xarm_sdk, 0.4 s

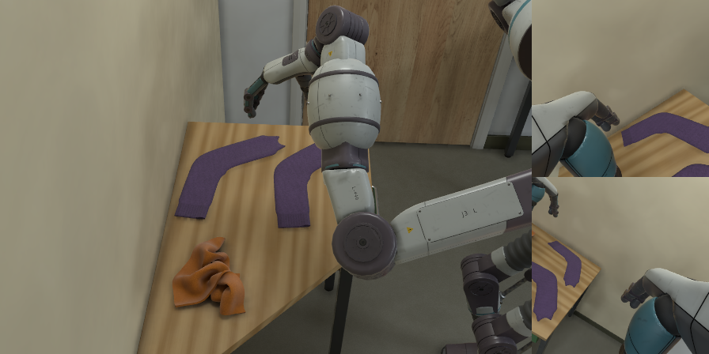R 386 -522 1179, 0 0 -100, 100 0 0, 119, tips 21 -14 152, 30 130 154, 6 130 155. L 678 -107 1080, 0 0 -100, -100 0 0, 119, tips 22 14 152, 30 -130 154, 6 -130 154. Base. Camera 655 1050 2010, 4 -71 -71, -100 -6 0
right.set_servo_cartesian([386.3, -521.5, 1179.4, 179.9, -0.1, 90.0])
right.set_gripper_position(850)
right.move_thumb(21.3, -13.6, 151.9)
right.move_index(30.0, 129.6, 153.6)
right.move_middle(5.7, 130.3, 154.5)
left.set_servo_cartesian([678.2, -107.3, 1080.3, 179.9, 0.1, -90.0])
left.set_gripper_position(850)
left.move_thumb(21.5, 13.6, 151.9)
left.move_index(29.9, -129.7, 153.6)
left.move_middle(5.8, -130.2, 154.5)
base.move(0.0, 0.0, 0.0)

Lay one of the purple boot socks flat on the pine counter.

right.set_servo_cartesian([412.8, -514.0, 1167.4, 179.6, -1.6, 92.0])
right.move_thumb(21.2, -13.5, 151.9)
right.move_index(30.0, 129.5, 153.6)
right.move_middle(5.7, 130.2, 154.5)
left.set_servo_cartesian([678.4, -107.3, 1080.3, 179.9, 0.1, -90.0])
base.move(-0.1, 0.0, 0.0)
